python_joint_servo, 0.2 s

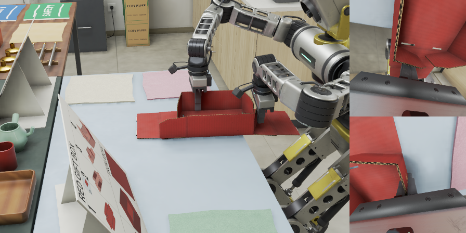R joints 107 26 -109 95 -73 75 -111, 452 -73 18, 0 6 -100, -8 -99 -6, 2. L joints 101 44 -93 133 -75 75 -97, 278 80 36, -10 -22 -97, -8 -97 23, 0. Torso joints 229. Base. Camera 753 1302 739, -14 -87 -48, -99 16 -1
right.servo_j([1.875, 0.450, -1.895, 1.654, -1.278, 1.313, -1.931])
right.gripper.move(0.002)
left.servo_j([1.767, 0.762, -1.627, 2.324, -1.309, 1.310, -1.695])
left.gripper.move(0.000)
torso.move(0.229)
base.move(0.000, 0.000, 0.000)

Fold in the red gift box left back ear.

right.servo_j([1.864, 0.447, -1.904, 1.654, -1.289, 1.302, -1.930])
right.gripper.move(0.000)
left.servo_j([1.776, 0.720, -1.646, 2.255, -1.333, 1.291, -1.725])
